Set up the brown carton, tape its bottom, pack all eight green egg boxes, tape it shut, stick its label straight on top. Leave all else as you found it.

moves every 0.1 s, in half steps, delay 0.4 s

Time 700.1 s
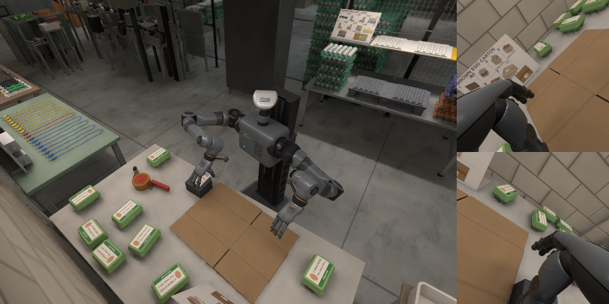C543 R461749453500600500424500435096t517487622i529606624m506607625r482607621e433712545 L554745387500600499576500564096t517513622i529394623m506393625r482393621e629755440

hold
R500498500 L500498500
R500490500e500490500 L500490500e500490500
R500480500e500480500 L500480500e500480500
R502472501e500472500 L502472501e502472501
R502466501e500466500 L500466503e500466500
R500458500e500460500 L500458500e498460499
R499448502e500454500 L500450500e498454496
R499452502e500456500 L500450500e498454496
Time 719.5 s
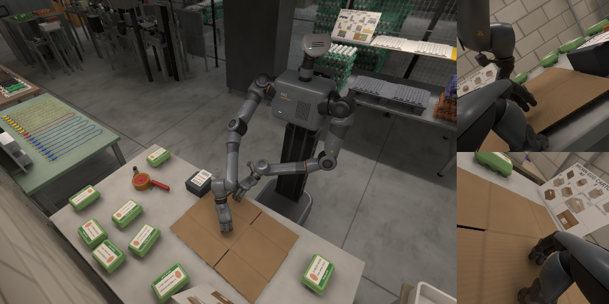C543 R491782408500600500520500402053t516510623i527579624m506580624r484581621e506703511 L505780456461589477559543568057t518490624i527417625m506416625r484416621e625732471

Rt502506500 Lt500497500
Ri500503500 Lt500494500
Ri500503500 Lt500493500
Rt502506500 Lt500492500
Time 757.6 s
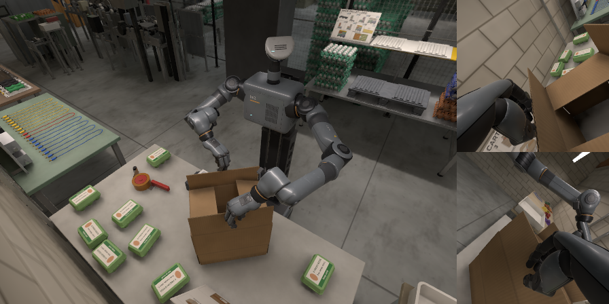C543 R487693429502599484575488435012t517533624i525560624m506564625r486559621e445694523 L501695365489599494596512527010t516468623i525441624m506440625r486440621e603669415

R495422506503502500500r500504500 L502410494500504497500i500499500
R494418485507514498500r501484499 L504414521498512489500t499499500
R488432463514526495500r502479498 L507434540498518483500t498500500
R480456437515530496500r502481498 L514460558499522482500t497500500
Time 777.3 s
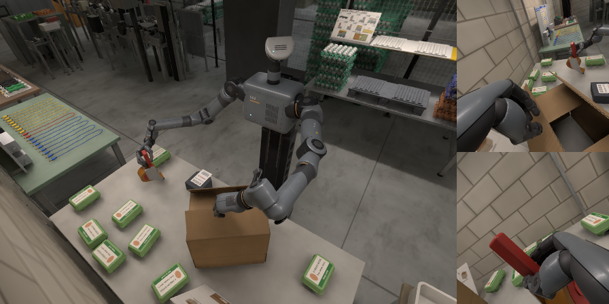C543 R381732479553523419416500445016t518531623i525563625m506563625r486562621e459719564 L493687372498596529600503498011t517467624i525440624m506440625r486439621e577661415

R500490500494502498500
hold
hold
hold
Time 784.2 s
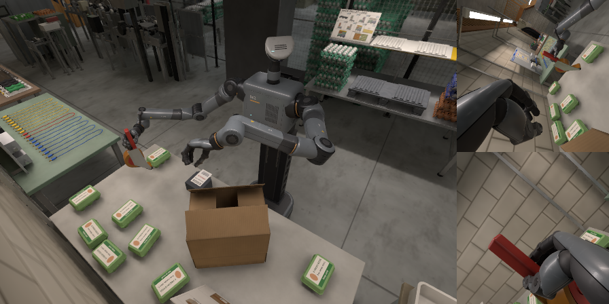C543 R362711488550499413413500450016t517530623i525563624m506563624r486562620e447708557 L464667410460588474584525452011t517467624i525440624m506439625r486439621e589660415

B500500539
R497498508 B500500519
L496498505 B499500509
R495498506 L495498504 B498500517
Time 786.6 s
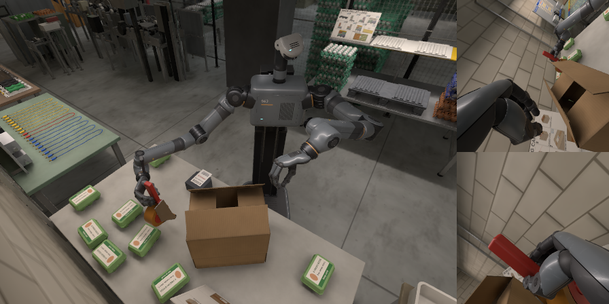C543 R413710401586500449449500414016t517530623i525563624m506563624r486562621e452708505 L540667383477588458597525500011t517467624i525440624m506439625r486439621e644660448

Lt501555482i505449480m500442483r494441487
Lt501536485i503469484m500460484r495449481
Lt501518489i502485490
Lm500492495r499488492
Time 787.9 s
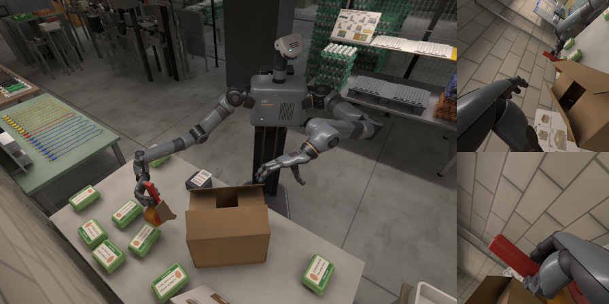C543 R413710401586500449449500414016t517530623i525563624m506563624r486562621e452708505 L540667383477588458597525500096t517537606i532370607m506369608r479369604e644660448

R485500486517516478500t503526491i499484494m500493498 L458526509482530504500
R482496487514518478500 L456524509482532504500
R481498488514518478500 L454524511483532502500
R482496487517518478500 L454524511483532502500
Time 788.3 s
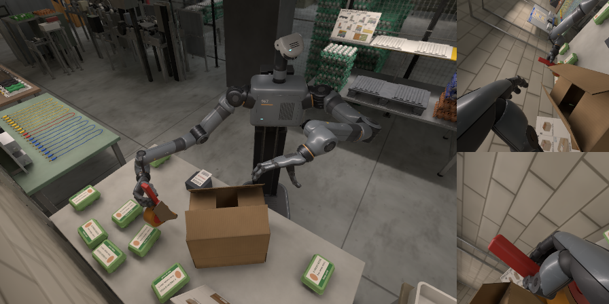C543 R411711400582496443444510418016t516530623i525563624m506563625r486562621e453709506 L535669384471585455596525487096t517537606i532370606m506369608r479369604e642662447

R482494487517518478500 L457524510480530503500
R482494487514518478500 L461524508480530503500
R482496487514516478500 L464524508483532502500
R482494487515516476500 L467524507483532502500
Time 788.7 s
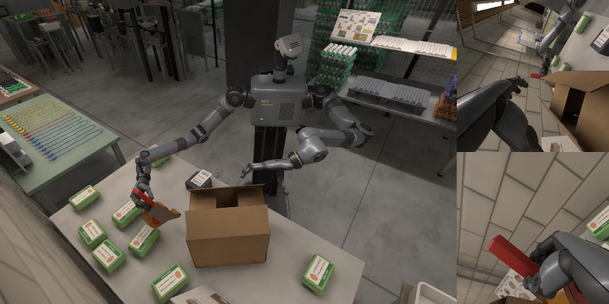C543 R407711396573490433438529428016t516530623i525562624m506563625r486562621e453710509 L525675385459578453589524461096t517537606i532370606m506369608r479369604e635668445

R482494487517518478500 L474526505482530504500
R482496487517518478500 L479526504482530504500e468508499
R484496488515518476500 L488526503483532502500e470502500
R485498486515518476500 L494534501484526501500
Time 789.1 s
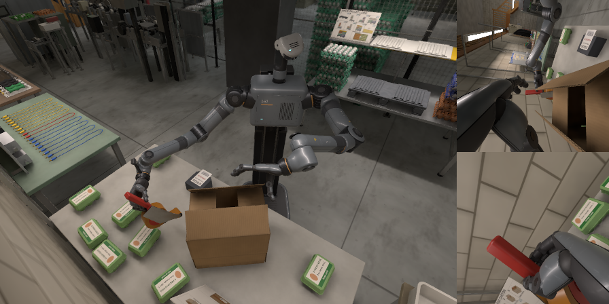C543 R402711393562488423435548441016t516530624i525562624m506563625r486563621e452710510 L516680387446571454577518439096t517537606i532370606m506369608r479369604e626672444

R487502488517518475500t506527490i499486494m500492496r500495498 L500554500492514501500
R487502488517518475500 L502574497
R490504487517516478500 L502580497
R491506486515516476500 L502580497
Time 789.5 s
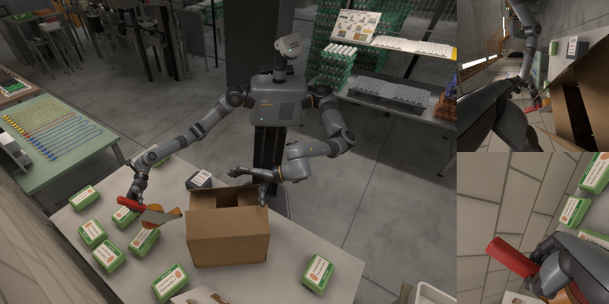C543 R398711389550489414438565456016t515530624i525562624m506563625r486564621e450708510 L510685387435564459560510420096t517537606i532370606m506369608r479369604e618674443

R491512488517518475500 L504582495e496526509
R492514487517518475500 L502578494
R494520485518518476500 L502562494
R496522485517516478500 L504552495t502501500
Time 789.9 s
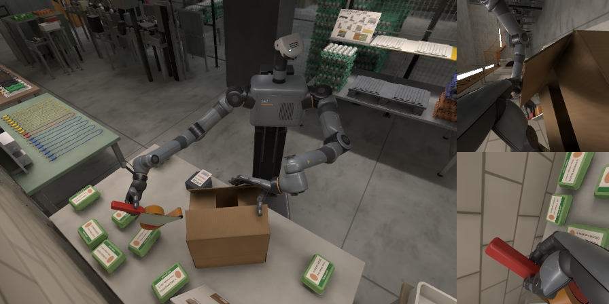C543 R394712386537493407446580473016t515530624i525561624m506563625r486564621e449705507 L510699387432562461554507416096t517537606i532370606m506369608r479369604e616680445

R498526486515516476500 L502550497i499505504
R504528488515514476500 L502548497t504501500i499505504
R513526490509508482500t508527490i499487495m500492497r500495498 L502540497t506501500
R519524494504502485500e502506504 Lt507501500i500504503
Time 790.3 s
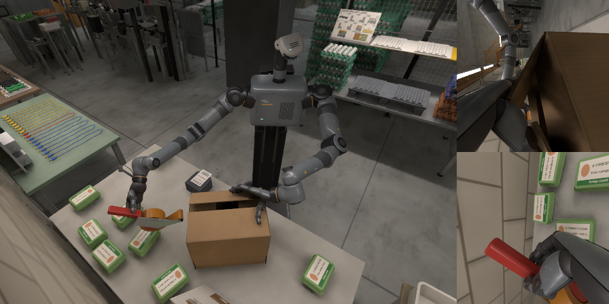C543 R392716383523500403458590490016t515530623i525561624m506563625r486565621e449703502 L510712386431561461555508417096t515537606i532366603m506369608r479369604e614685446

R521522499501500486500e501508508 L501528496t508501500
R517516498501500488500e502508507 Lt509501500
R511510496502500491500e502504501 Lt510501500
Lt511501500
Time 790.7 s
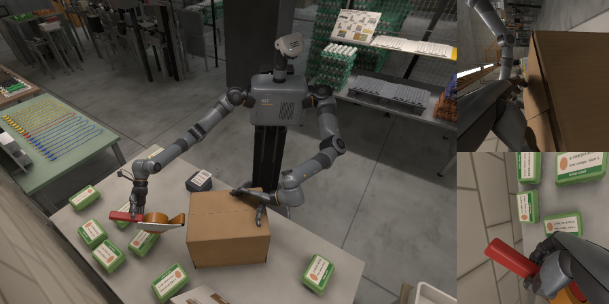C543 R393721381514506401471596502016t515530623i525561624m506564625r486565621e451702498 L510717386431561461555509417096t512536606i532369606m506369608r479369604e614687447

hold
Lt511501500i500504503
Lt512501500
R499502494 L504528495
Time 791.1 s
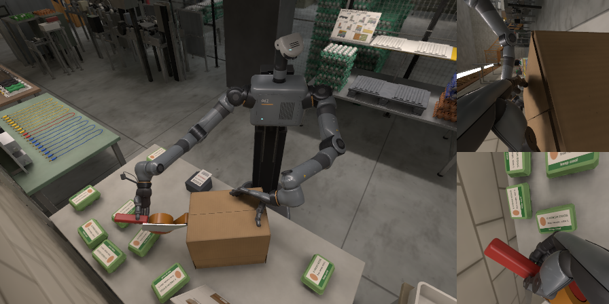C543 R397725382515506401478598503016t515530623i525561624m506564625r486566621e451704500 L510717387431561461555509417096t513537606i532370606m506369608r479369604e614687447

R499504492 Lt512501500
R497506490t509527490m500491497r500495498 Li499505504
Lt512501500
hold
R499502494 Lt513501500
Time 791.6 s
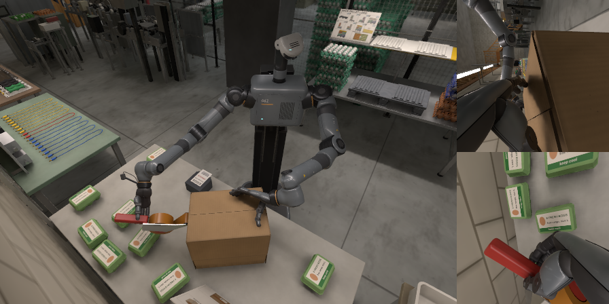C543 R397725382515506401479598503016t515530623i525561624m506564625r486566621e451704500 L510716387431561461554508416096t515537606i532370606m506369608r479369604e614687447

L504530495500498497500
hold
R505502496
R510502497
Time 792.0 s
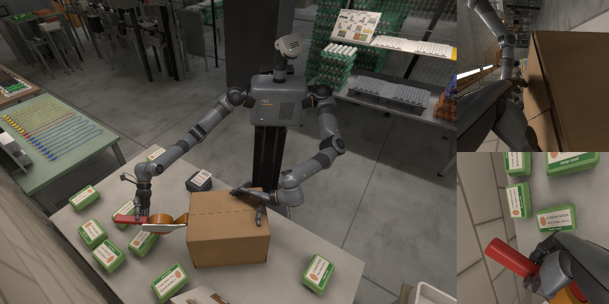C543 R396725381515506401478598503016t516530624i525561624m506564625r486566620e451703499 L510716387431561461554508416096t516537606i532370606m506369608r479369604e614687447

R508502496
Lt513501499
Rt509527490r499496499
hold
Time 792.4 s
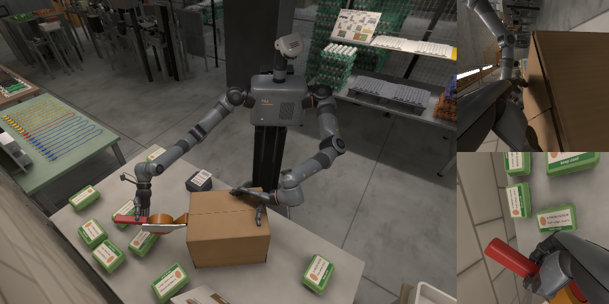C543 R397725381515506401478598503016t516530624i525561624m506564625r486566620e451704499 L509716387431561461554507416096t516537606i532370606m506369608r479369604e614687447

hold
Li499506503
R502502494
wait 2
R508502493
R514502495 Lt512501500
Li499506505
hold
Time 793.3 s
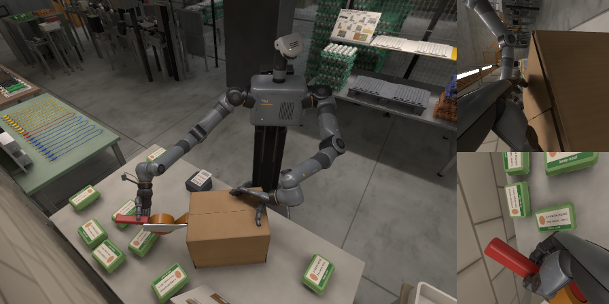C543 R398725381515506401478598503016t516530624i525562624m506564625r486566620e452704500 L509716387431561461554507416096t517537606i532370605m506369608r479369604e614687447

hold
R497502490
R488502489
R489500479501500496500
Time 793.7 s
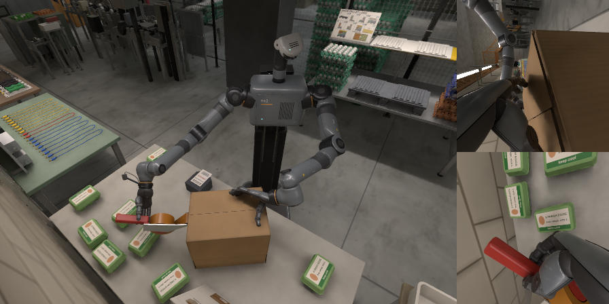C543 R398725382514506401478598503016t517530624i525562624m506564625r486566620e452705500 L509716387432562461554507416096t517537606i532370605m506369608r479369604e614687447

R496502472
R507500478 Li499507505
R514502491 L503532492t511501500
R514500498
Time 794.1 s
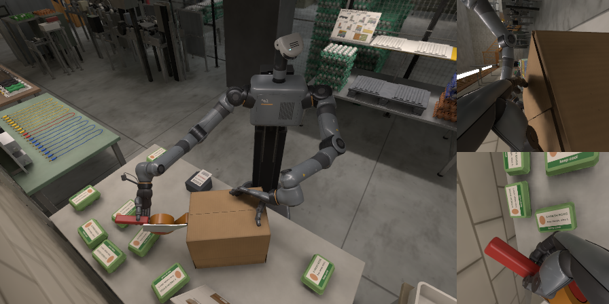C543 R397725381515506401478598503016t517530624i525562624m506564625r486566620e452704499 L509716387431561461554507416096t517537606i532370606m506369608r479369604e614687447

R512496497502500494500
R513486492
R512472491 L503532492
R511466488499498494500i499487496m500489496r500494498 L505532494
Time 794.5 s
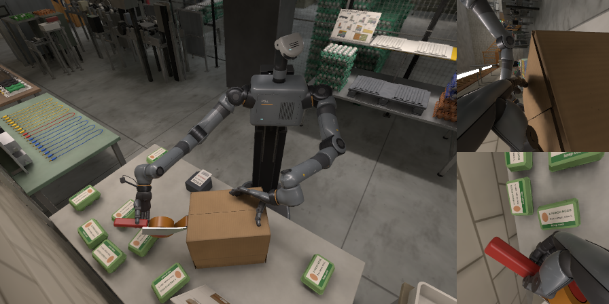C543 R398725378515506401479598503016t517530624i525562624m506564625r486566620e452702496 L509716387431561461554507416096t517537606i532370606m506369608r479369604e614687447

R510464490
R506462492 L503532492
R506462492t511527489i499489496r500493498
R506462492500500493500
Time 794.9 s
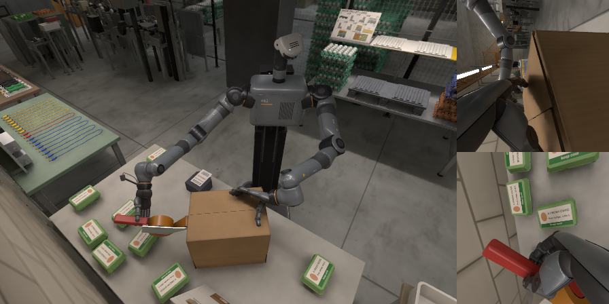C543 R398721379514507401480598504016t516530624i525561624m506565625r486568621e452702497 L509716387431562461554507416096t517537606i532370606m506369608r479369604e614687447

R508464493
R508462493 Lt510500500i499508505
R506464492
R507478490
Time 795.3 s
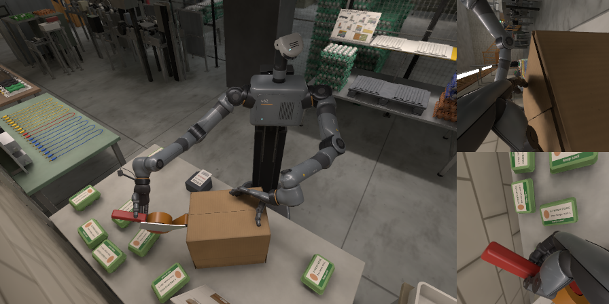C543 R399713378515506401480598503016t515530624i525561624m506565625r485569621e450701496 L509716387431562461554507416096t517537606i532370606m506369608r479369604e614687447

R499492494
R480496510502500501500t507525491i499485495r499496499e488490513
R462490524500500507500
R463496539500500510500
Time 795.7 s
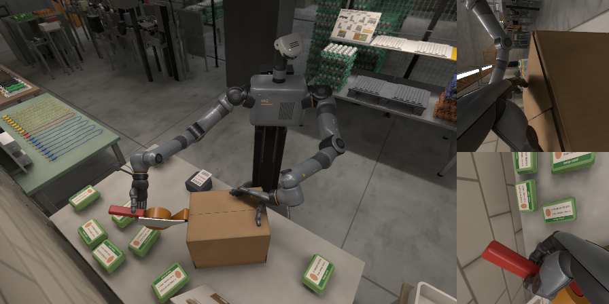C543 R399705378515506401481598503016t516530623i525562624m506564625r486567620e449698496 L509716387431562461554507416096t517537606i532370606m506369608r479369604e614687447

R474510548501500508500 L504532495
R479518551500500507500
R482518547501500506500
R488512526500500503500
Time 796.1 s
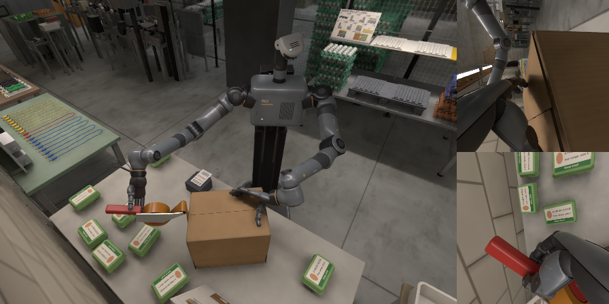C543 R396703381515506401478598503016t518531623i525563624m506564625r486566620e447697498 L509716387431561461554507416096t517537606i532370606m506369608r479369604e614687447

L503532492
hold
R502504491
R504500491502500501500 Li499508505
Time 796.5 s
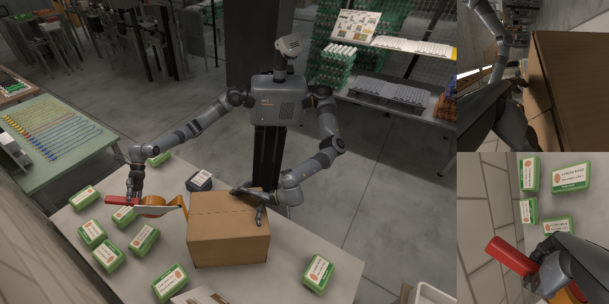C543 R391705393514507401471596503016t518530623i525563624m506564625r486566620e446701508 L509716387431561461554507416096t517537606i532370606m506369608r479369604e613687447

R516476479500500513500 L504532491
R528452466499500524500
R535438461500500530500
R536438459500500530500
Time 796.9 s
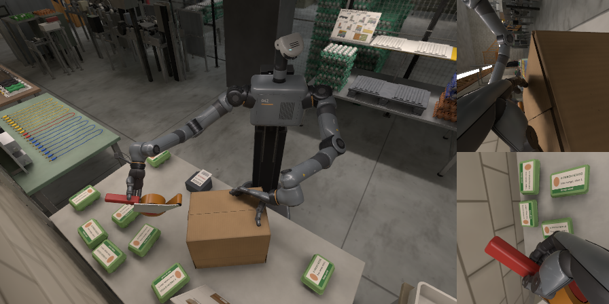C543 R390705394514506401471596502016t518530623i525563624m506564625r486566620e446701509 L509716387431561461554507416096t517537606i532370606m506369608r479369604e613687447

R536438459500500530500t506525491i499486495m500489495r500496499 L505532494
R536440462499500532500
R542448471499500532500e497492498 Lt511500501i499509506
R549456482497500533500
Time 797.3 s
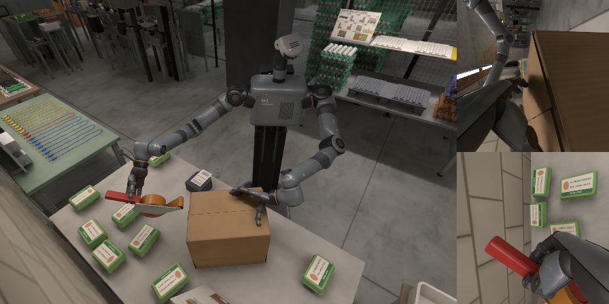C543 R395696389513508401455589502016t518531623i525563624m506564625r486566620e445701508 L509716387431561461554507416096t517537606i532370606m506369608r479369604e613687447

R551460486497500533500
R554460485499498534500
R553460483499498534500
R553460483499500534500
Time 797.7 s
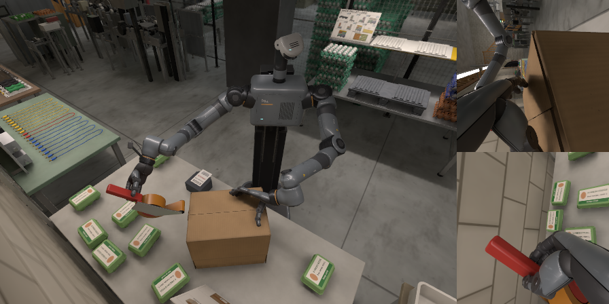C543 R404683383510510401434575500016t518530623i525563624m506564625r486565620e445698505 L509716387431561461554507416096t517537606i532370606m506369608r479369604e614687447

R553460483499500534500e512510484
R552464484499500534500t504525491r499497499e516514482
R551474489499500532500
R552486494497500530500
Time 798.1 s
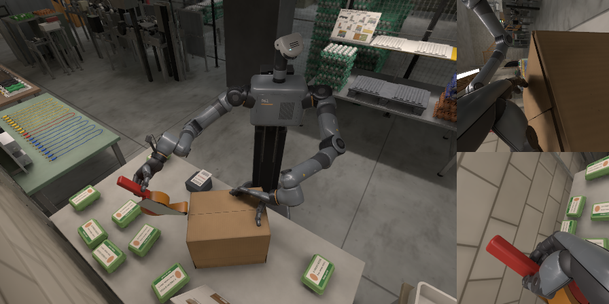C543 R415674381508511401416555499016t518530623i525563624m506564625r486565620e445699505 L509716387431561461554507416096t517537606i532370606m506369608r479369604e614687447

R551494496498498529500
R551494496500498530500
R551492496499500532500e498500506
R552494494499500532500e496498505
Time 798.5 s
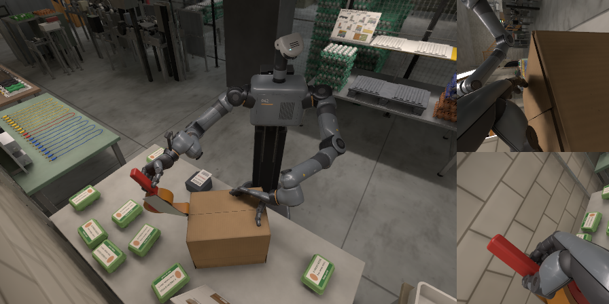C543 R427665380505511401405531499016t518530623i525563624m506563624r486564620e448701502 L509716387431561461554507416096t517537606i532370606m506369608r479369604e614687447

R549494495500500530500e499498502
R549494495500500530500t502526491i499485495r499500500 Lt511500500
R551492496500498530500
R549494495498498529500
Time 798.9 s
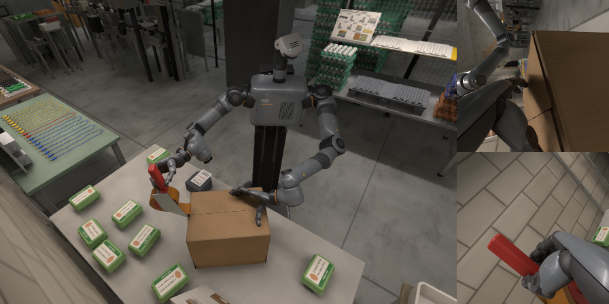C543 R438663381503510401400508498016t519530623i525563624m506563624r486563619e448702503 L509716387431561461554507416096t517537606i532370606m506369608r479369604e614687447

R542502494499500522500e498498499
R535512494499500514500
R532514494500500513500
R529516495500500510500
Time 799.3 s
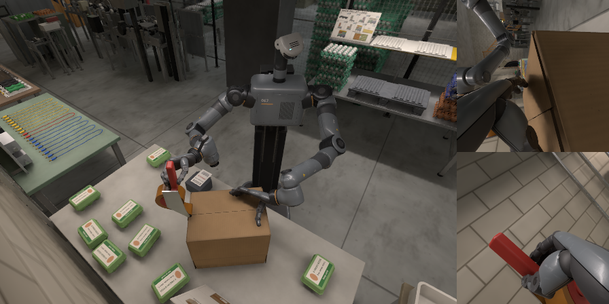C543 R449661381501510400401486498016t519530624i525563625m506562624r486563619e448702503 L509716387431561461554507416096t517537606i532370606m506369608r479369604e613687447

R528512493501498506500t501525490i499484494r500500501
R525512494 Li499510506
R525510494500500503500
R525510494t500526490m500492496r500498500
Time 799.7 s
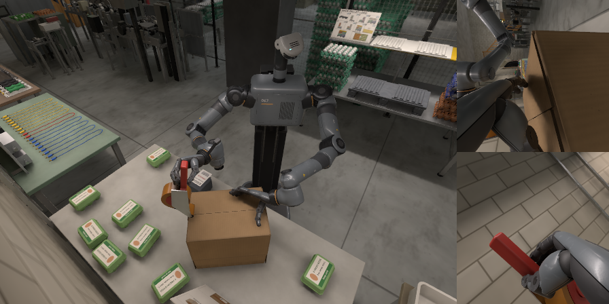C543 R458662382499508400404473498016t519530624i525563625m506562624r486563619e449702502 L509716387431561461554507416096t517537606i532370606m506369608r479369604e613687447

R525510494
R526512495e503502492
R528514493
R526514492t501525491i499485495r500496499
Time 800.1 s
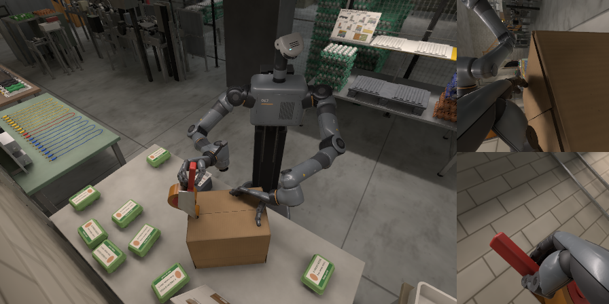C543 R463664382500508400405470498016t519530623i525563624m506562624r486563620e451704501 L509716387431561461554507416096t517537606i532370606m506369608r479369604e613687447

R529514492
R532512491 Lt512499501
R534512491
R530508490t504527490i499488495 Li499509506
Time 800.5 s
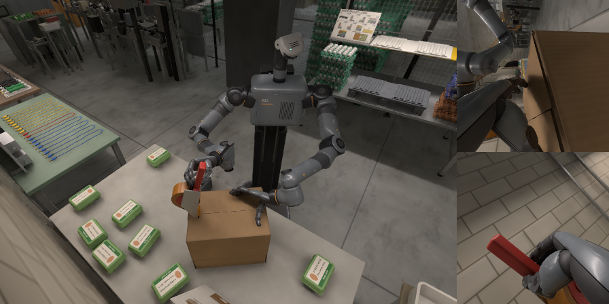C543 R469665383499507400405469498016t517530623i525563624m506563624r486564621e453705500 L509716387431561461554507416096t517537606i532370606m506369608r479369604e613687447

R519508492
hold
hold
hold
